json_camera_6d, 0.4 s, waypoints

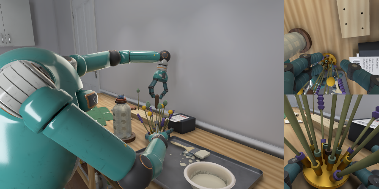R 82 203 1027, 6 1 100, 99 -16 -6, 89, tips 0 -56 150, 12 76 146, -12 24 146. L 87 9 1147, -18 98 -4, 91 18 37, 30, tips 0 24 145, 12 -23 146, -12 -23 146. Base. Camera 447, -3 -98 -21
{"right": {"position": [0.082, 0.203, 1.027], "rotation": [-0.156, -0.988, 0.017, 0.986, -0.157, -0.062], "gripper": 0.089, "thumb": [0.000, -0.056, 0.150], "index": [0.012, 0.076, 0.146], "middle": [-0.012, 0.024, 0.146]}, "left": {"position": [0.087, 0.009, 1.147], "rotation": [-0.376, -0.027, 0.926, 0.909, 0.183, 0.374], "gripper": 0.030, "thumb": [0.000, 0.024, 0.145], "index": [0.012, -0.023, 0.146], "middle": [-0.012, -0.023, 0.146]}, "base": [0.000, 0.000, 0.000]}

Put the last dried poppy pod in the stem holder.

{"right": {"position": [0.082, 0.204, 1.027], "rotation": [-0.154, -0.988, 0.018, 0.986, -0.155, -0.061], "gripper": 0.073, "thumb": [0.000, -0.052, 0.151], "index": [0.012, 0.076, 0.146], "middle": [-0.012, 0.019, 0.144]}, "left": {"position": [0.031, -0.032, 1.275], "rotation": [0.017, -0.100, 0.995, 0.990, 0.140, -0.002], "gripper": 0.030, "thumb": [0.000, 0.024, 0.145], "index": [0.012, -0.023, 0.146], "middle": [-0.012, -0.024, 0.146]}, "base": [0.000, 0.000, 0.000]}
